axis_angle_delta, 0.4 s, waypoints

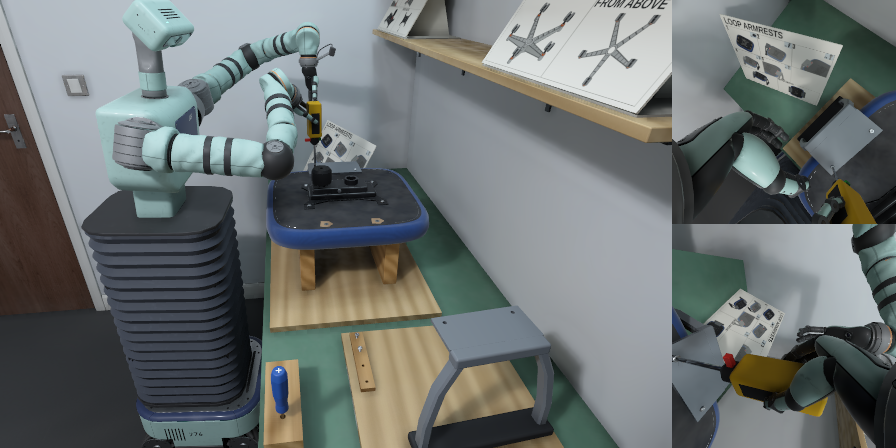R 438 154 423, 69 16 -71, -15 99 7, 36, tips 8 15 106, 18 63 107, 3 65 108. L 440 270 452, 6 -68 -73, 7 -73 68, 52, tips 12 -7 104, 18 -72 105, 3 -71 105. Base. Camera 472 -1149 767, 3 88 -48, 100 -3 0

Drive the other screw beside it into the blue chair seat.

right position: -0.2 -0.1 -0.6; gripper: 2.1; thumb: 0.0 2.4 -0.6; index: -0.1 -1.3 -0.2; middle: 0.1 -1.3 -0.3
left position: 0.0 0.0 0.0; rotation: 0.97 -0.23 -0.08 0.1; gripper: 5.2; thumb: 0.0 0.0 0.0; index: 0.0 0.0 0.0
base: 0.0 0.0 0.0
